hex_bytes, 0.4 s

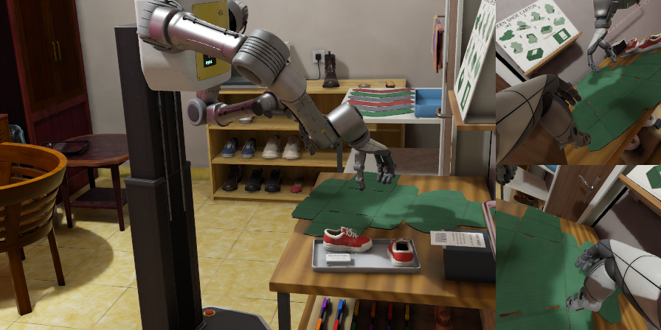R 318 581 1641, 2 100 1, 82 -2 57, 64, tips 12 11 134, 25 91 136, 7 91 135, -11 92 131. L 209 553 1908, 29 93 -23, -75 37 54, 69, tips 12 -9 134, 25 -94 136, 6 -93 135, -11 -94 131. Base. Camera 673, -2 30 95, 100 5 0

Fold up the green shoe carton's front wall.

7FC7F8891800800800629800800800800800800800800800800800800C866FA91494682788E558800800800800800800800800800800800800800800800
